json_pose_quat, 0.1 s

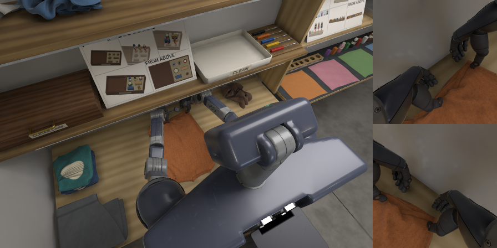R 688 -123 27, -3 21 -98, 99 16 1, 37, tips 15 21 124, 21 72 125, 4 73 125, -12 73 122, -28 74 109. L 670 3 27, -3 -20 -98, -98 19 -1, 37, tips 15 -21 124, 21 -72 125, 4 -73 125, -12 -73 121, -27 -75 109. Base. Camera -43 194 1063, 50 -22 -84, -43 -90 -1
{"right": {"position": [0.688, -0.123, 0.027], "rotation": [0.077, -0.643, -0.759, -0.071], "gripper": 0.037, "thumb": [0.015, 0.021, 0.124], "index": [0.021, 0.072, 0.125], "middle": [0.004, 0.073, 0.125], "ring": [-0.012, 0.073, 0.122], "little": [-0.028, 0.074, 0.109]}, "left": {"position": [0.670, 0.003, 0.027], "rotation": [0.079, 0.633, -0.767, 0.068], "gripper": 0.037, "thumb": [0.015, -0.021, 0.124], "index": [0.021, -0.072, 0.125], "middle": [0.004, -0.073, 0.125], "ring": [-0.012, -0.073, 0.121], "little": [-0.027, -0.075, 0.109]}, "base": [0.000, 0.000, 0.000]}

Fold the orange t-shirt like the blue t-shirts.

{"right": {"position": [0.690, -0.123, 0.034], "rotation": [0.061, -0.640, -0.760, -0.091], "thumb": [0.015, 0.020, 0.125], "middle": [0.003, 0.073, 0.125], "ring": [-0.012, 0.073, 0.121]}, "left": {"position": [0.675, 0.004, 0.033], "rotation": [0.065, 0.634, -0.766, 0.085], "gripper": 0.036, "index": [0.020, -0.072, 0.125], "little": [-0.028, -0.074, 0.110]}}
